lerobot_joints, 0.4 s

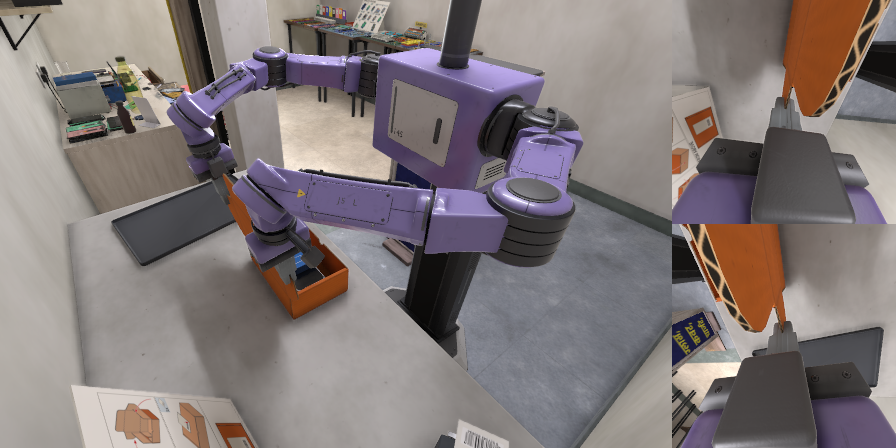R joints 97 41 82 83 -41 -107 -19, 551 -194 996, -12 11 -99, 99 7 -12, 2. L joints 93 33 86 84 -45 -106 -3, 538 116 995, -11 -11 -99, -99 -4 11, 2. Torso joints 780. Base. Camera 694 530 1465, -42 -66 -63, -84 54 0
{"right_j1.pos": 96.5, "right_j2.pos": 41.1, "right_j3.pos": 81.6, "right_j4.pos": 83.0, "right_j5.pos": -41.4, "right_j6.pos": -106.7, "right_j7.pos": -18.8, "right_grip.pos": 2, "left_j1.pos": 93.3, "left_j2.pos": 33.3, "left_j3.pos": 86.3, "left_j4.pos": 84.5, "left_j5.pos": -44.7, "left_j6.pos": -106.0, "left_j7.pos": -3.3, "left_grip.pos": 2, "t1.pos": 780.5, "forward.pos": 0.0, "left.pos": 0.0, "turn_left.pos": 0.0}

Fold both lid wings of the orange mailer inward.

{"right_j1.pos": 100.3, "right_j2.pos": 43.3, "right_j3.pos": 77.2, "right_j4.pos": 88.6, "right_j5.pos": -42.7, "right_j6.pos": -102.0, "right_j7.pos": -0.9, "right_grip.pos": 0, "left_j1.pos": 97.0, "left_j2.pos": 34.9, "left_j3.pos": 81.9, "left_j4.pos": 89.6, "left_j5.pos": -46.0, "left_j6.pos": -100.7, "left_j7.pos": 14.1, "left_grip.pos": 1, "t1.pos": 780.4, "forward.pos": 0.1, "left.pos": 0.0, "turn_left.pos": 0.0}
